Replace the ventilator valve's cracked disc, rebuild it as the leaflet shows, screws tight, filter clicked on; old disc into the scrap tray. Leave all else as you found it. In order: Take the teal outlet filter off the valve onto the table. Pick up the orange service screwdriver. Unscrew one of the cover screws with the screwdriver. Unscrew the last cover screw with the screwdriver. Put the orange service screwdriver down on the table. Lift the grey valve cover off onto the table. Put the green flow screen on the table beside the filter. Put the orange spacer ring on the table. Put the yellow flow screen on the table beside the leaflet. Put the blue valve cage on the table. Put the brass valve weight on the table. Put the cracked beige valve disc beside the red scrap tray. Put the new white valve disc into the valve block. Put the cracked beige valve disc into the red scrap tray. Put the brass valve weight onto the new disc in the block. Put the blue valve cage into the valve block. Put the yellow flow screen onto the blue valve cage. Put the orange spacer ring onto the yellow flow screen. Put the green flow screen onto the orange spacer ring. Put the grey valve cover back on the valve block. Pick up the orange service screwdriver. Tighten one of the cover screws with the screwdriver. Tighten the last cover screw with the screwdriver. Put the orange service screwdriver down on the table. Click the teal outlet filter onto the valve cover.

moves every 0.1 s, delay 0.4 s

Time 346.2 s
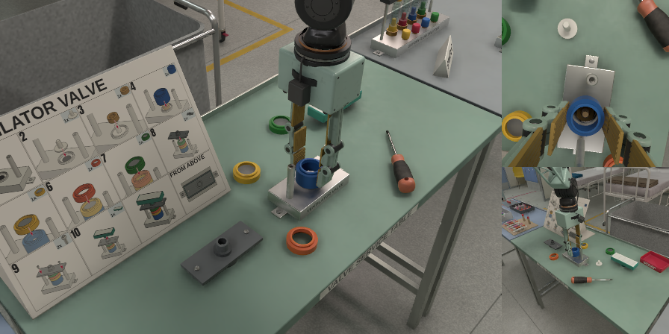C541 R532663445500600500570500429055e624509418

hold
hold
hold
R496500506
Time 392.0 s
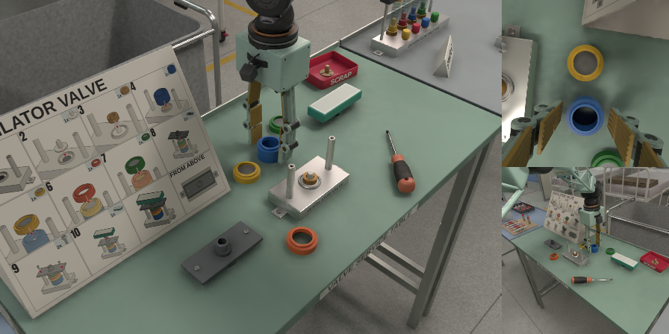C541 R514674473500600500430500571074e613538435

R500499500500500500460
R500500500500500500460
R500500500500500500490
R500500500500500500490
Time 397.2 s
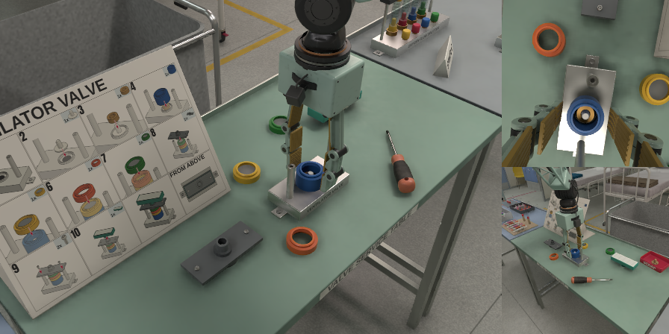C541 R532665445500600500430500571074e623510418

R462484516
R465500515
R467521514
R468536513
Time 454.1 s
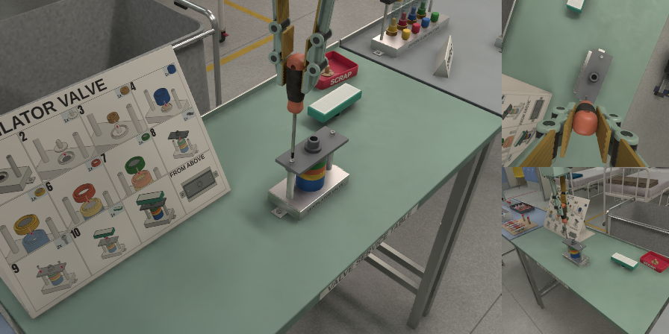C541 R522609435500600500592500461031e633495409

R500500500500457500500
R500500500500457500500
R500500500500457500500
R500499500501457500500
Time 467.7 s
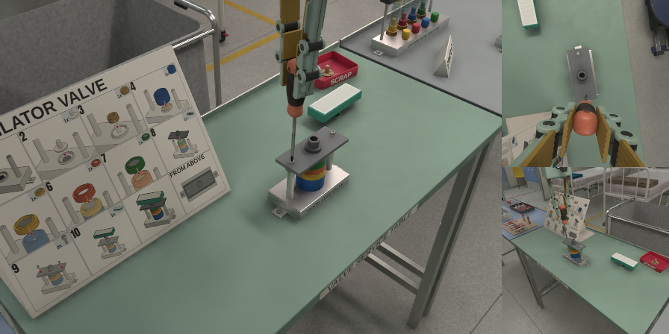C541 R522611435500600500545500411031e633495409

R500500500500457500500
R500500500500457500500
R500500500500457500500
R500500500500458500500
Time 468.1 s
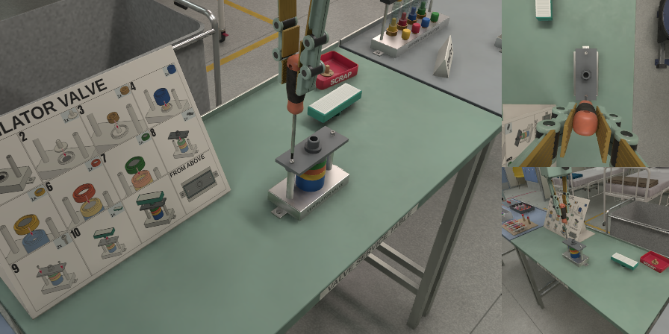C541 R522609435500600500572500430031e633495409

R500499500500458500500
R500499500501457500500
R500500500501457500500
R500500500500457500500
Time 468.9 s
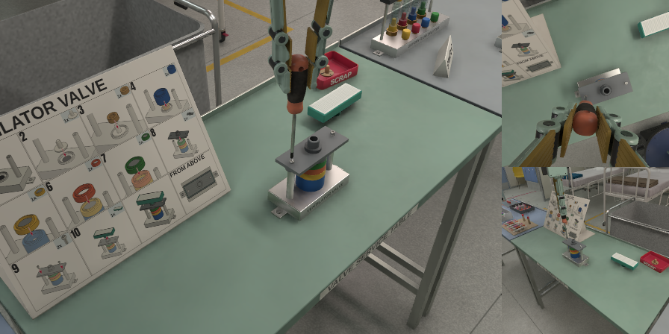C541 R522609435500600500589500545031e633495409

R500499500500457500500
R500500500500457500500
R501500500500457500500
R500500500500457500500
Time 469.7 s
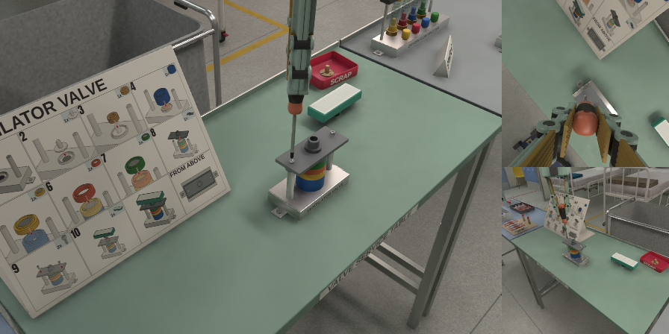C541 R522609435500600500486500599031e633495409

R500500500500457500500
R501500500500457500500
R500500500500457500500
R500500500500456500500
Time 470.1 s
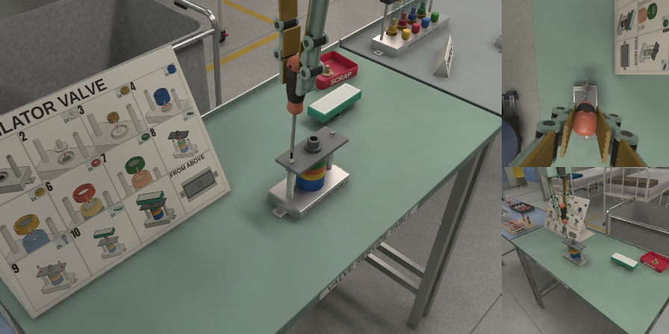C541 R522609435500600500431500572031e633495409

R500499500500457500500
R500500500500457500500
R500499500500457500500
R500500500500457500500
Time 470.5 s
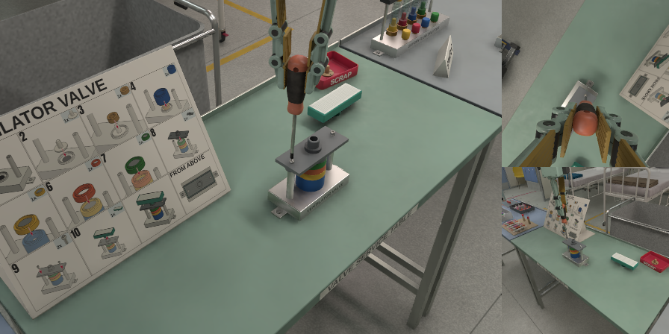C541 R522609435500600500402500518031e633495409

R501502500500465500500
R500506500500481500500
R500507500500502500500
R500504500500524500500
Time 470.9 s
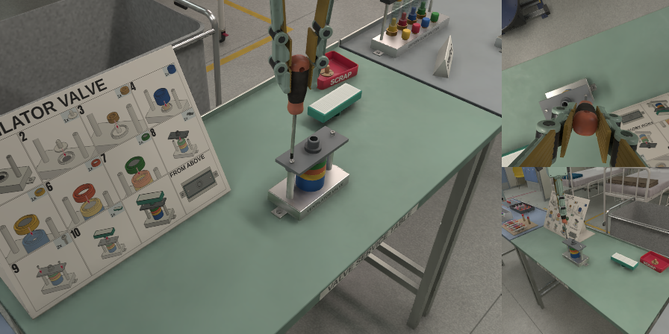C541 R522609435500600500409500458031e633495409

R501503500500538500500
R500503500500543500500
R500503500500544500500
R500503500500544500500
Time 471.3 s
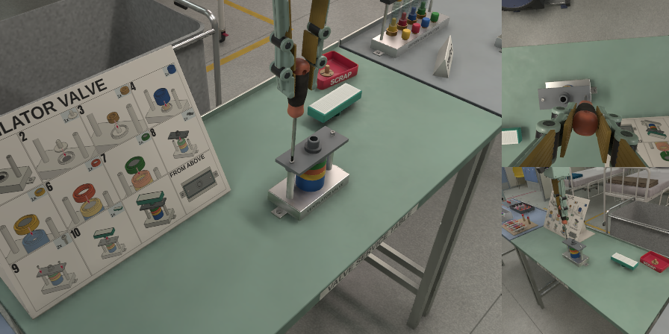C541 R522611435500600500411500455031e633495409

R500503500500544500500
R499503500500544500500
R499503500500545500500
R499503500500544500500
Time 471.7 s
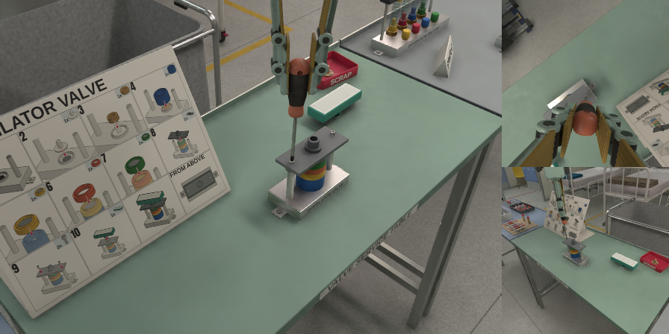C541 R522611435500600500401500515031e633495409

R499503500500544500500
R499503500500544500500
R500503500500544500500
R500503500500544500500
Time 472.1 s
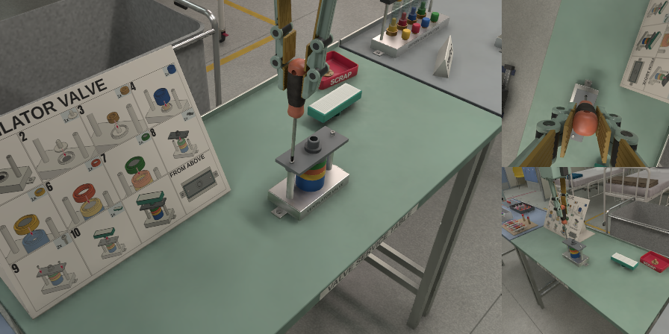C541 R522611435500600500428500570031e633495409

R499503500500544500500
R499503500500544500500
R499503500500544500500
R499503500500544500500
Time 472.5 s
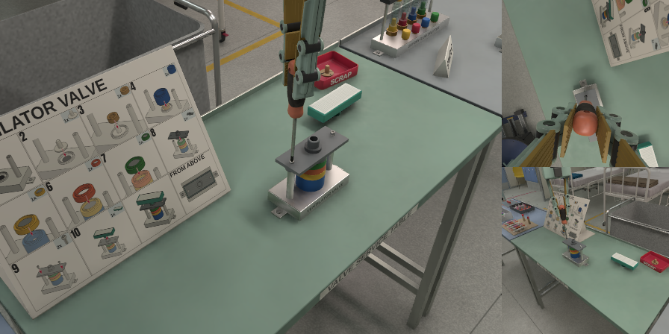C541 R522611435500600500482500598031e633495409

R499503500500544500500
R499503500500544500500
R500503500500544500500
R499503501500544500500
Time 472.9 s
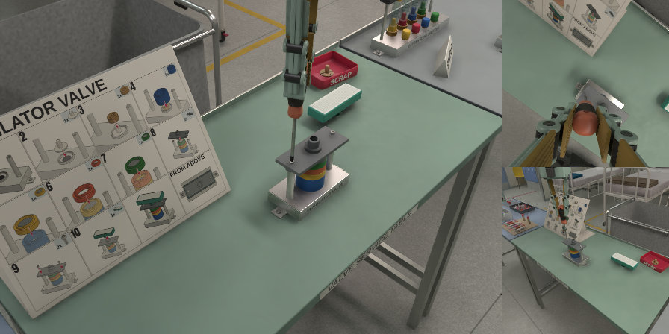C541 R522611434500600500543500590031e633495409

R499503501500544500500
R499503501500544500500
R500503501500544500500
R499503501500545500500
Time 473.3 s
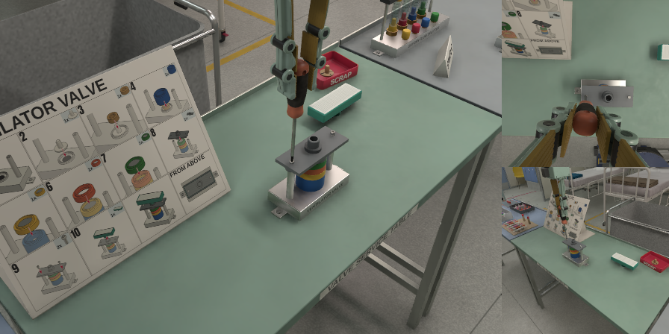C541 R522611434500600500588500548031e633495409

R500503500500545500500
R500503500500544500500
R500503501500544500500
R499503501500544500500
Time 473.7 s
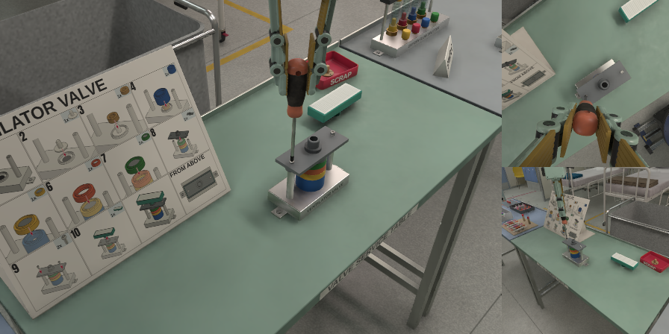C541 R522611435500600500599500488031e633495409

R499503501500544499500
R500503500500539500500
R500503500500523500500
hold
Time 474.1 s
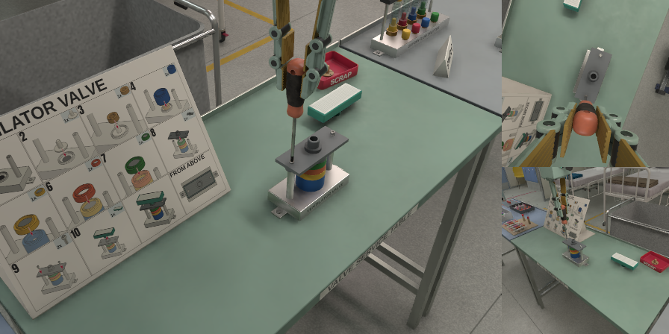C541 R522611435500600500574500432031e633495409

R499503500500502500500
R500503500
hold
R500501500500500500500
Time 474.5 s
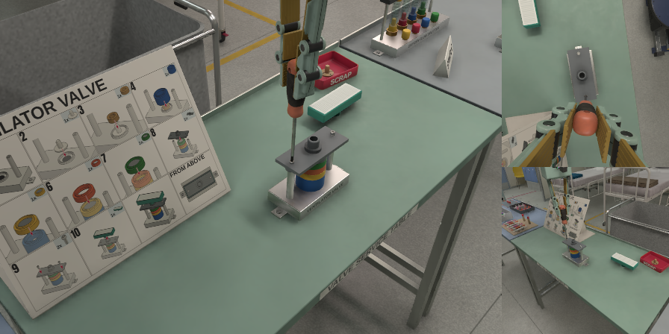C541 R522611435500600500546500411031e633495409

R499498500
R499495500500495500500
R500494500500480500500
R501497500500465500500
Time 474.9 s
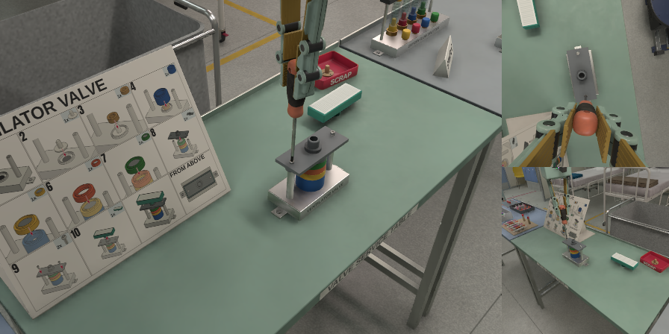C541 R522611435500600500545500411031e633495409

R500500500500458500500
R500500500500457500500
R500500500500457500500
R501500500500457500500
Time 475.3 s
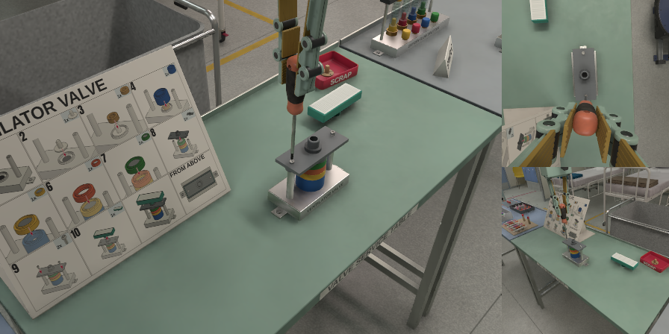C541 R522609435500600500567500426031e633495409

R500500500500457500500
R500499500500457500500
R500500500500457500500
R501500500500457500500
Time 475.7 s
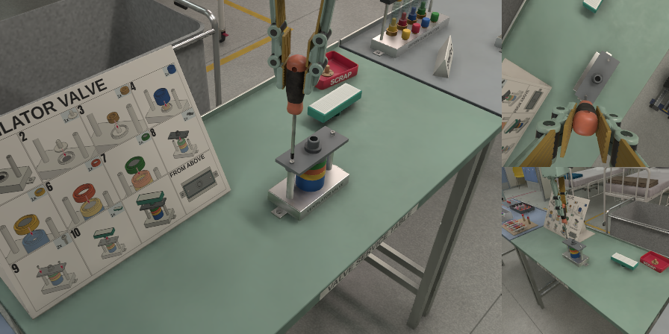C541 R522610435500600500598500479031e633495409

R500500500500457500500
R500499500500457500500
R500499500500457500500
R500500500500457500500
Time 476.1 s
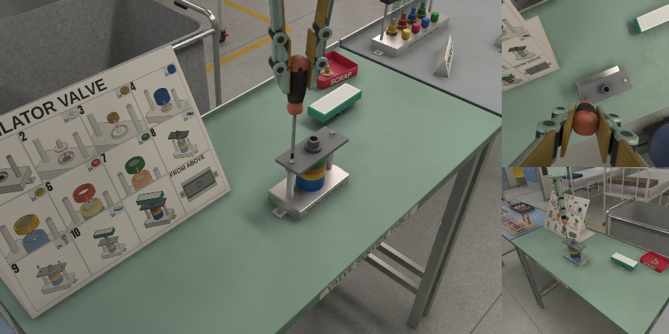C541 R522610435500600500592500539031e633495409

R500500500500457500500
R500500500500457500500
R500499500500457500500
R500500501500457500500
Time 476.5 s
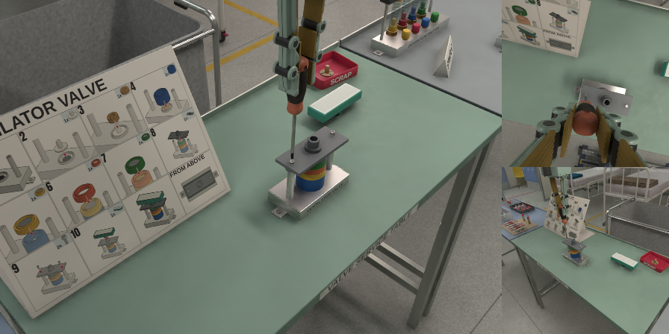C541 R522609435500600500552500586031e633495409

R500500501500457500500
R501500500500457500500
R501499500500457500500
R500500500501457500500
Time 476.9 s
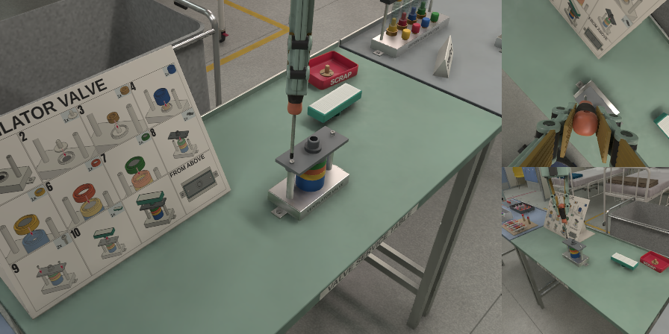C541 R522609435500600500492500600031e633495409

R500500500500457500500
R500500499500457500500
R500500500500457500500
R500500500500457500500
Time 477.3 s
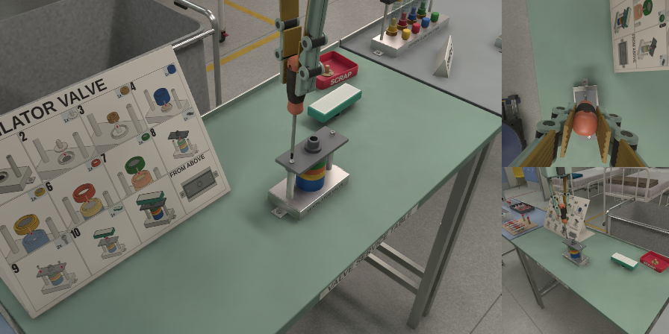C541 R522609435500600500435500576031e633495409

R500500500500457500500
R500499500500457500500
R500499500500457500500
R500500500500457500500
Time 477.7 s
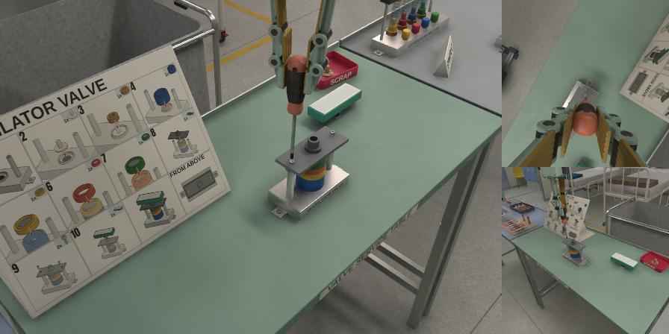C541 R522610435500600500403500525031e633495409

R501501500500460500500
R501504500500475500500
R500507500500493500500
R499506500500515500500
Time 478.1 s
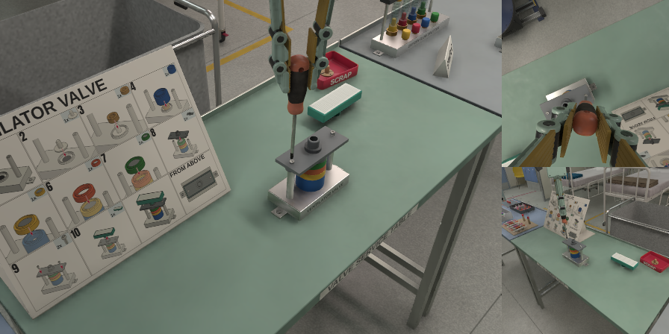C541 R522610435500600500407500463031e633495409

R500503500500533500500
R500503500500542500500
R500503500500544500500
R500503500500544500500
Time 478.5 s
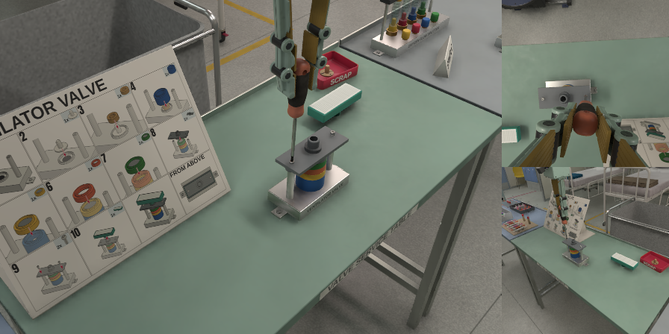C541 R522611435500600500413500451031e633495409

R500503500500544500500
R500503500500544500500
R499503500500544500500
R499503500500544500500
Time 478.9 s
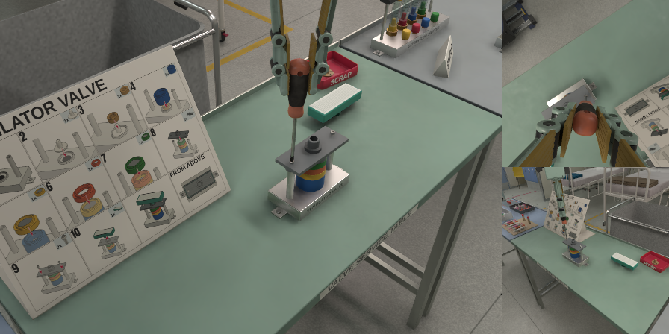C541 R522611435500600500400500509031e633495409

R499503500500544500500
R499503500500544500500
R500503500500544500500
R500503500500544500500
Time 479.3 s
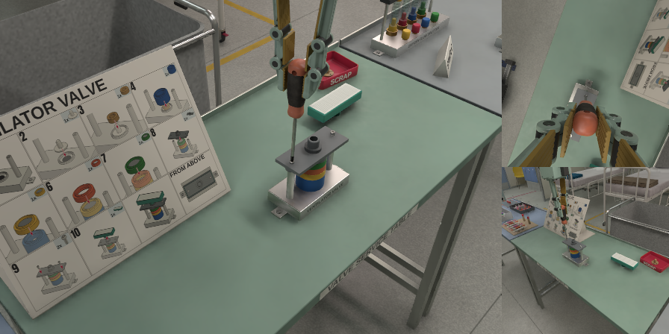C541 R522611435500600500424500565031e633495409

R499503500500544500500
R499503500500544500500
R499503500501544500500
R500503500501544500500
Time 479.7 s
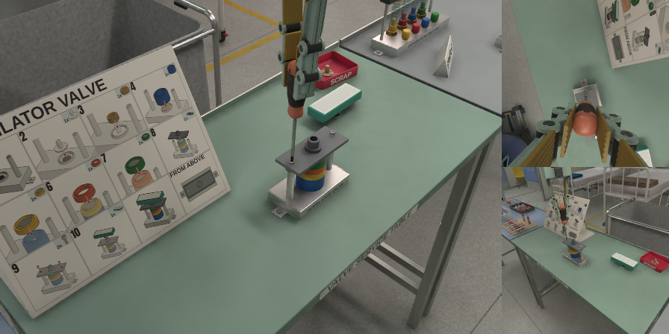C541 R522611435500600500476500597031e633495409

R499503500500544500500
R499503501500544500500
R499503501500544500500
R499503500500544500500
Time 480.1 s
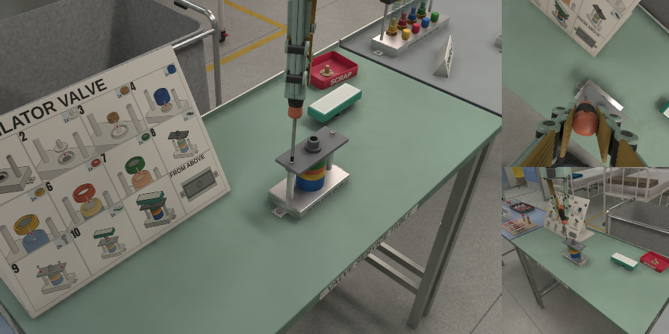C541 R522611434500600500537500593031e633495408

R500503500501544500500
R500503500500544500500
R499503501500544500500
R499503501500545500500
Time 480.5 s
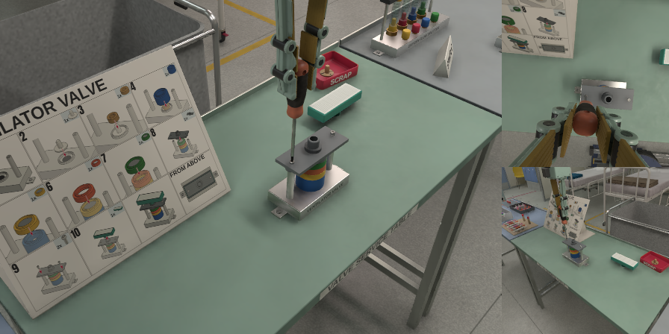C541 R522611435500600500584500554031e633495409

R499503501500544500500
R500503501500544500500
R500503501500544500500
R500503501500545500500
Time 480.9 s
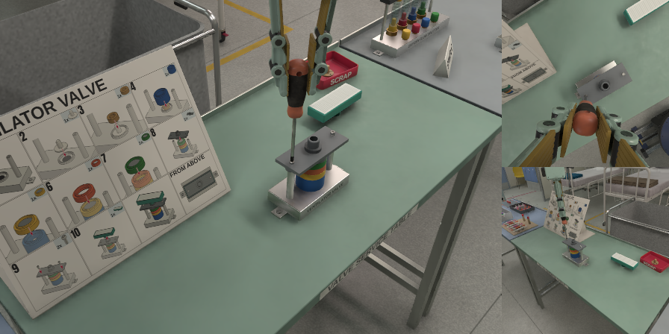C541 R522611435500600500600500494031e633495409

R500503500501544500500
R500503501500543499500
R499503501500530499500
R500503501500513500500
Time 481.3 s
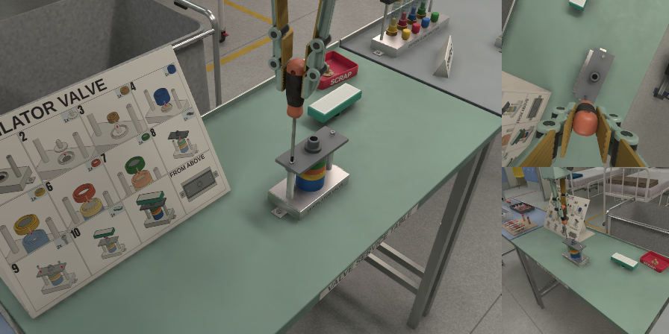C541 R522611435500600500578500437031e633495409

hold
R500503500501501500500
R499503500
hold
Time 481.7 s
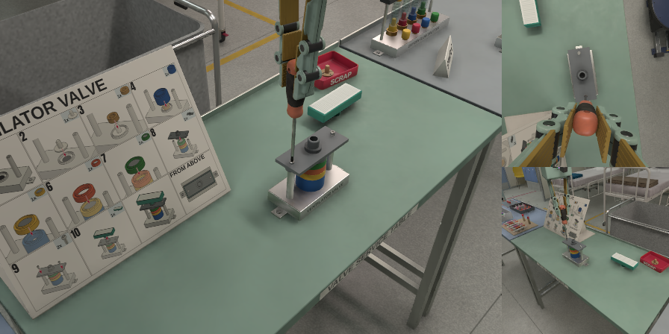C541 R522611435500600499546499411031e632496409

hold
R500499500
R500495500500499500500
R500494500500486500500
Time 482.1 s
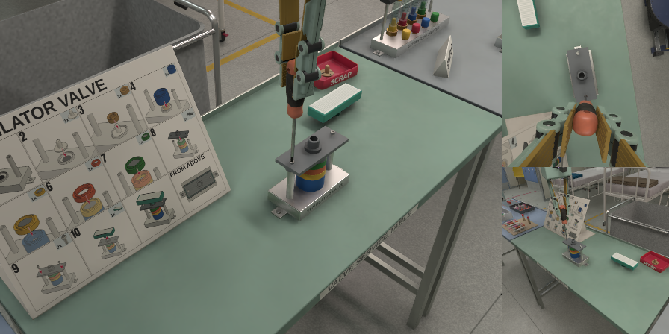C541 R522611435500600500545500411031e632496409

R500496500500470500500
R500500500500460500500
R500501500500457500500
R501499500500457500500
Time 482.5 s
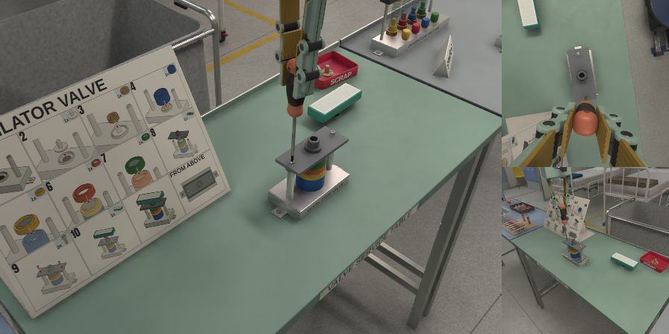C541 R522610435500600500552500414031e633495409

R500499500500457500500
R500500500500457500500
R500500500500457500500
R500500500500458500500
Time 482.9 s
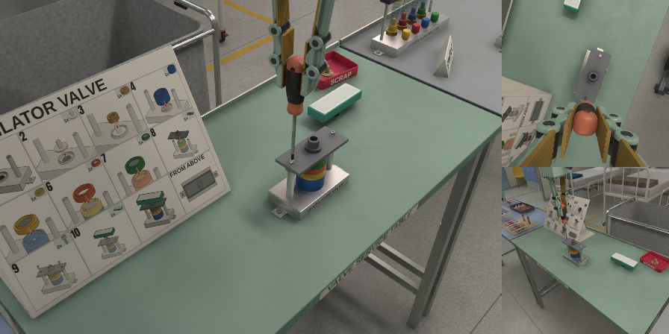C541 R522610435500600500591500458031e633495409

R500499500500457500500
R500500501500457500500
R500500501500457500500
R500500500500457500500
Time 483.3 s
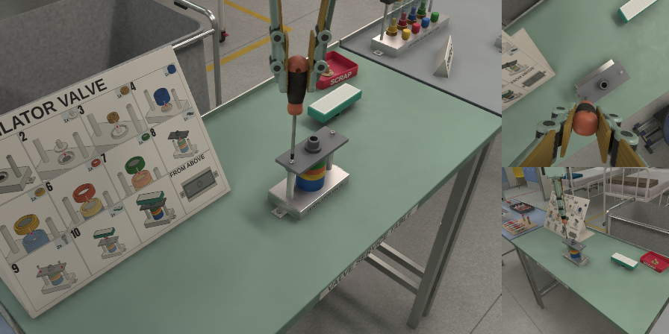C541 R522610435500600500598500519031e633495409

R500500500500457500500
R500500500501457500500
R500500500500457500500
R501499499500457500500
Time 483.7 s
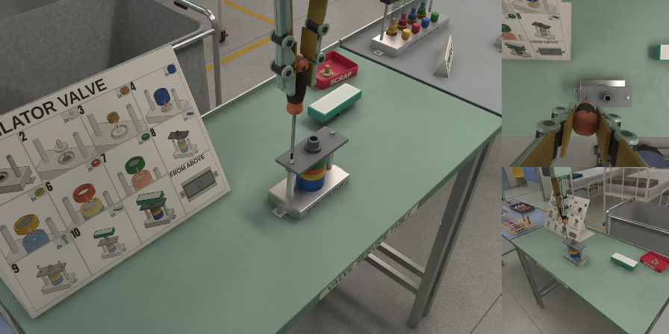C541 R522610435500600500569500572031e633495409

R501499500500457500500
R500499500500457500500
R500500500500457500500
R500500500500457500500
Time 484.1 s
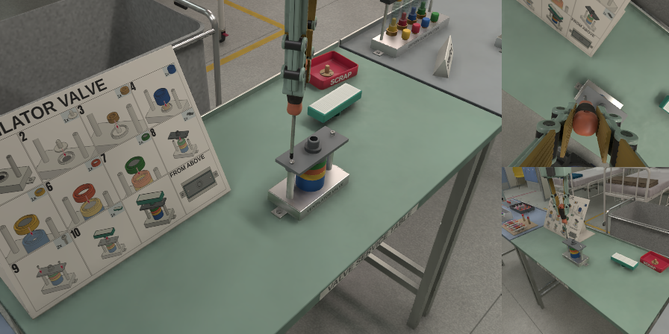C541 R522610435500600500514500599031e633495409

R500500500500457500500
R500500500500457500500
R500500500500457500500
R500500500500457500500
